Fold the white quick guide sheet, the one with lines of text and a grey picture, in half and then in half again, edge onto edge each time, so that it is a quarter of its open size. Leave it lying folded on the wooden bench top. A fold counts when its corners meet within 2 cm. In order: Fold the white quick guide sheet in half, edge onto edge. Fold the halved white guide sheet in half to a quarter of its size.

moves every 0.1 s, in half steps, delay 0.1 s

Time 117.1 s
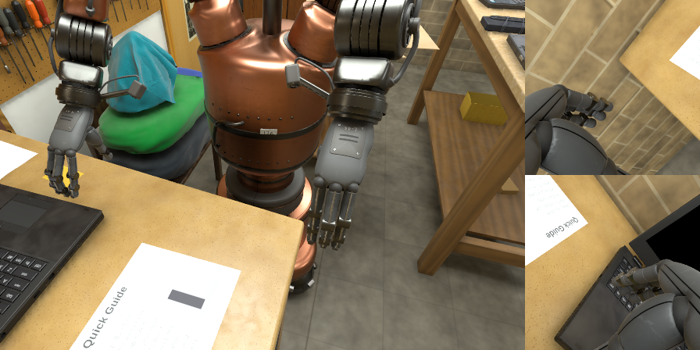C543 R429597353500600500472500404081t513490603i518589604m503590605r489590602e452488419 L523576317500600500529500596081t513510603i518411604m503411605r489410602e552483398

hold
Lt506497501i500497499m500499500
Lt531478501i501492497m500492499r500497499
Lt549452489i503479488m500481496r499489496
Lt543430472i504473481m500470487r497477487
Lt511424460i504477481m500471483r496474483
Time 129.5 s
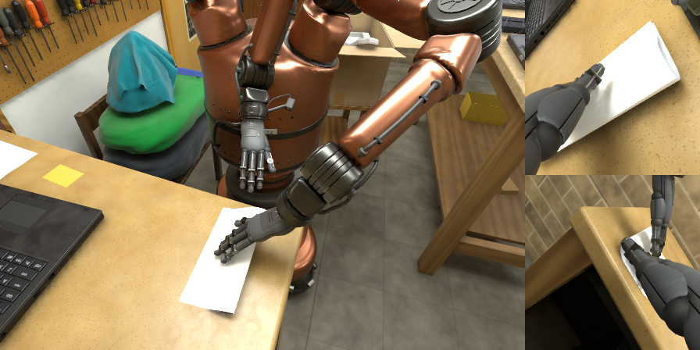C543 R502625386500599490495490401023t547587562i521616586m504629585r486618586e519508426 L506628336508600501599492509023t547413563i522383586m503371585r486383586e579540376

R510490468508512500500 L504508499
R517482436515520498500 L502514501
R519488424518524495500 L500510500
R516502428520526496500
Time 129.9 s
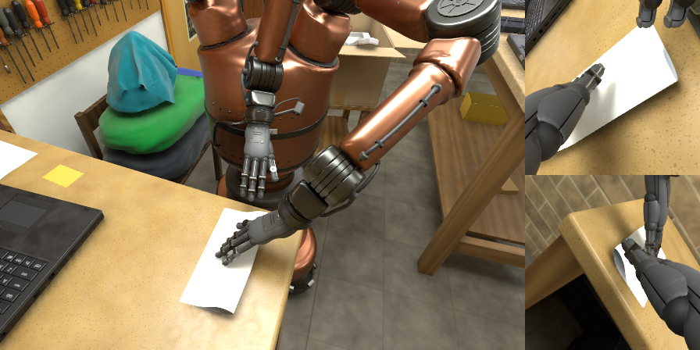C543 R505623375500600499482499402023t547587562i521616586m504629585r486618586e516505425 L507629336508600500599492510024t547413563i522383585m503370584r486382585e579541376

R511520451515520498500
R510532476507512498500
R505532491502506499500
R501524498 L502500501
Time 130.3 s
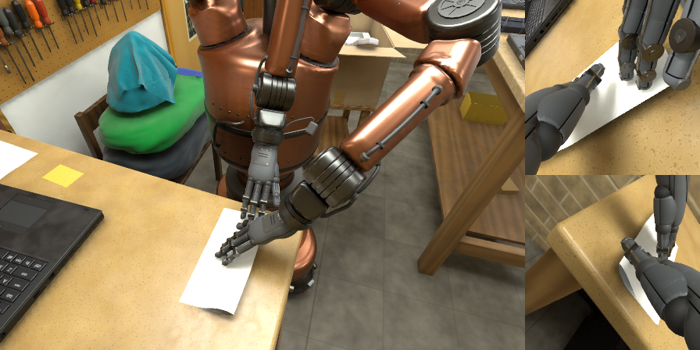C543 R508628368502600507472507404023t547587562i521616586m504629585r486618586e519512423 L506629336507600500599493510024t547413563i522383585m503370584r486382585e580541376

R498514501 L507480492
L511458478
R499502502 L514460454501496498500
L517476432501492498500e487518494
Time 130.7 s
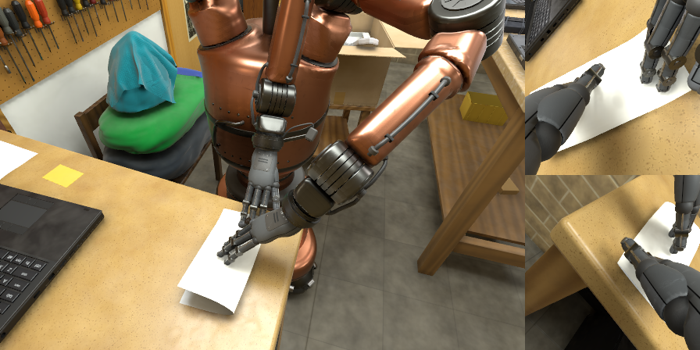C543 R507630368502600506472507404023t547587562i521617586m504629585r486618586e519513423 L509623330508600501599492511024t547413563i522383586m503371585r486383586e580539376

L517502436500492500500
L517522453500494500500
L512534474
R498498501 L504538493
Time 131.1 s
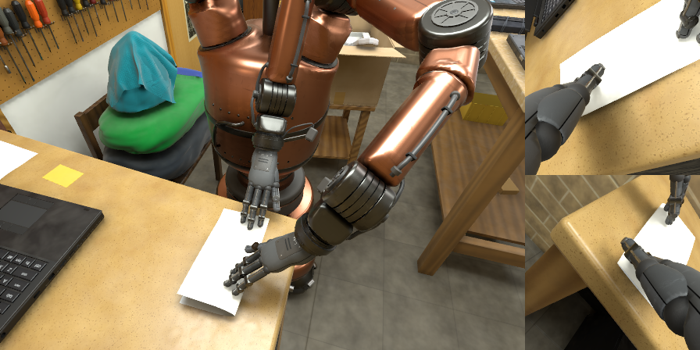C543 R507630368502600506472506404023t547587562i521617586m504629585r485618585e519513423 L512627320509600502599491515024t547413563i522383586m503371585r486383586e576547375

R494484498498500501500 L501524498
R486470490493500502500 L500508500
R473486466486500504500
R462514446482500505500
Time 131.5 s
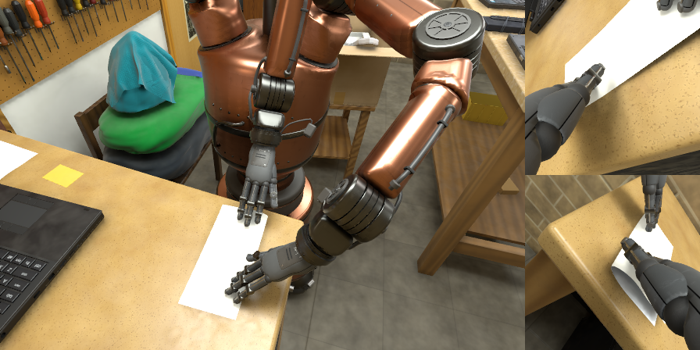C543 R504626365500600500472500404023t547587562i521617586m504629585r486618586e518512423 L512629320508600501599492515024t547413563i522382585m503370584r486382585e576549375

R469534457489500503500
R486538479496500501500
R495524494
hold
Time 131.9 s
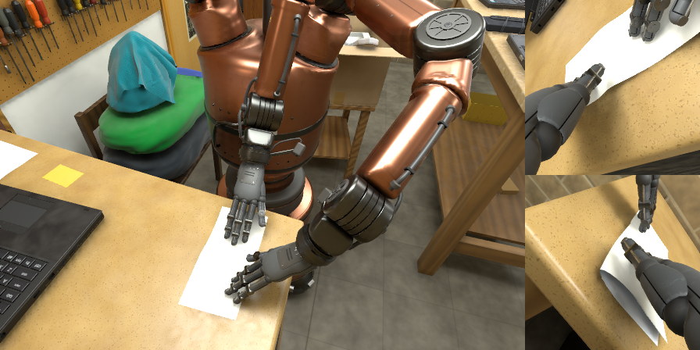C543 R500633358498600494472494404023t547587562i521618585m504629585r486619585e517519418 L512629320507600501599492515025t547413563i522382585m503370584r486382585e576549375

hold
hold
L511470499
R498504501502498499500 L524442497
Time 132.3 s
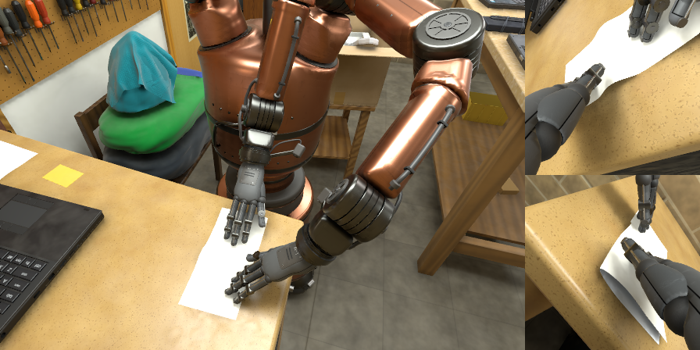C543 R500633358498600494472493404024t547587562i521618585m504629585r486619585e517520418 L513627319508600501599492515024t547413563i522383586m503370585r486382586e577548375

R490504499504486499500 L534456500499500502500
R483504495504472501500 L540488506500500506500
R480506492502466501500 L541504509500498508500
R480504492502466499500 L541508509498498508500
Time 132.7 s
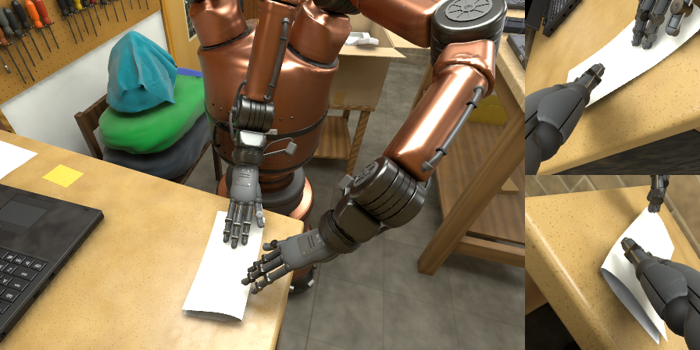C543 R497633357499600493488493401024t547587562i521618584m504629585r485619584e508517412 L521622320504600501599496516024t547413563i522383586m503371585r486383586e585545378

R479504494504466499500 L541508509498498508500
R479504494504466499500 L541508509500498508500
R480504492504466499500 L541508509500500508500
R480506492504464499500 L541508509499500510500
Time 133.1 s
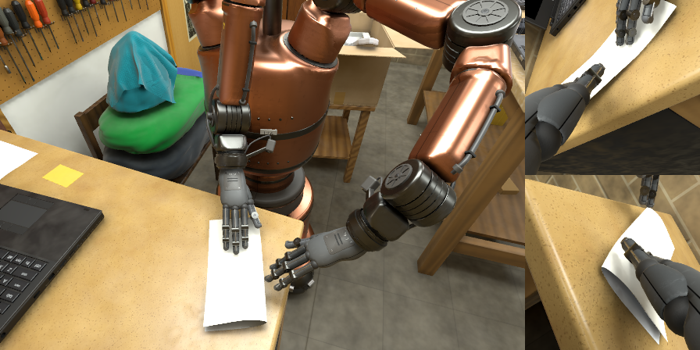C543 R493633355500600493513493401024t547587562i521618584m504629585r485619584e493516405 L530624322498600499599502517024t547413563i522383586m503371585r486383586e593548383

R480506492504464499500 L541506509500498508500
R479506494506466502500e433502481 L543506509498498508500e534522527
R479506494506466502500e436504484 L541508509498498508500
R479506494506464502500e429506486 L541508509500498508500
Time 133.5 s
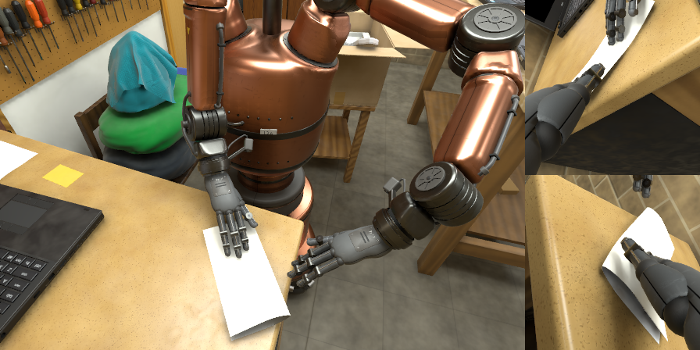C543 R488633352502600493538493408024t547587562i521619584m504630584r485620584e478516401 L539625324491600498598509518024t547413563i522383586m503371585r486383586e601552389

R480506492504464499500 L541508509500498508500
R479508494504466501500 L541508509500500508500
R479508494506466502500 L541506509498500508500
R479506494506464502500 L543506509498498508500
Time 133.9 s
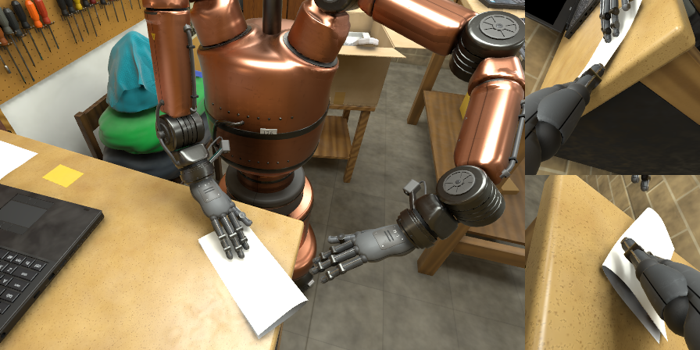C543 R484633350504600494561492421025t547587562i521619583m504630584r485620584e463518399 L548627326485599497597515518024t547413563i522383586m503371585r486383586e606556394

R477506493505464504500 L543508509499498510500
R479508494505466504500 L537508507500498508500
R479508494503466503500 L524504505
R476508495503466503500 L508500502499500502500
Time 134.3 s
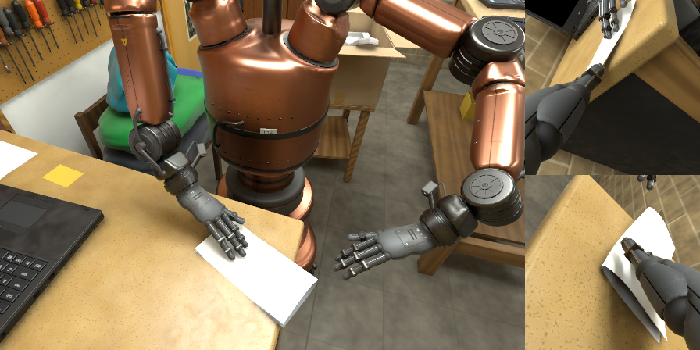C543 R480633347505600495579492439025t547587562i521619583m504630584r485620584e452521399 L556628327480598496596520520024t547413563i522383586m503371585r486383586e609559399

R476508495505466504500
R478508495505464504500
R479508494505464504500
R478508495503468505500
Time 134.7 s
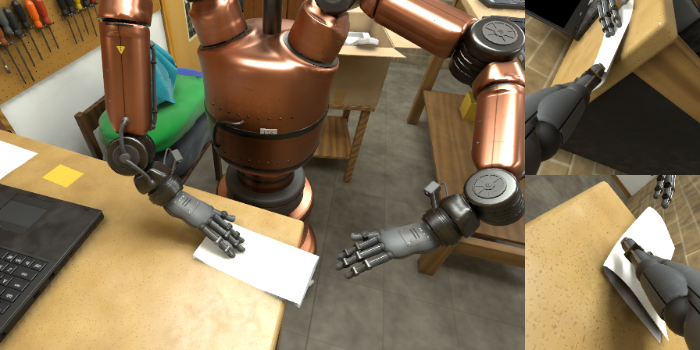C543 R476633345507600497592492462025t547587562i521620583m503631583r485621583e454527397 L556628327479598496596521520024t547413563i522383586m503371585r486383586e609560399

R485508500503480505500
hold
hold
hold
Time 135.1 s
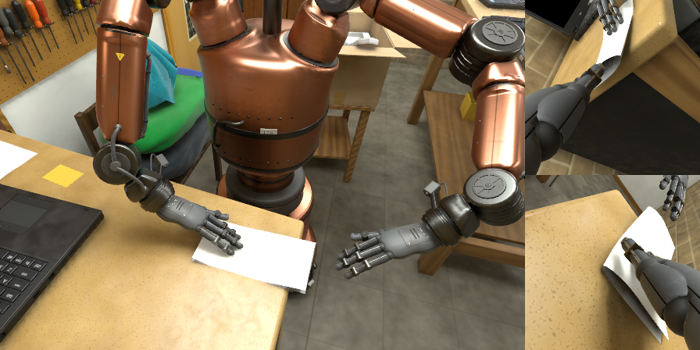C543 R474633345507600497595492470025t547587562i521620582m503631583r485621583e454529397 L556628327479598496596521520024t547413563i522383586m503371585r486383586e609560399

L489532496500502500500
L476562495500504500500
L473566498
L476552503
